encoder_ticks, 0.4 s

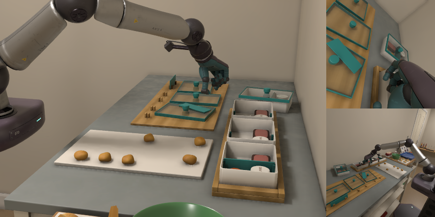R joints 3 54 48 67 -24 39 -39, 651 314 953, 15 -6 -99, 35 94 0, 30, tips 16 16 107, 16 78 107, 6 44 75, -10 40 66, -21 39 60. Torso joints 631. Base. Camera 800 -1045 1322, -21 93 -30, 97 22 0
2081,2661,2597,2806,1777,2492,1607,30,16,16,107,16,78,107,6,44,75,-10,40,66,-21,39,60,631,0,0,2048

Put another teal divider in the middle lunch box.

1959,2649,2534,2820,1773,2459,1839,30,15,16,107,16,78,107,6,44,75,-10,40,66,-21,39,59,631,0,0,2048
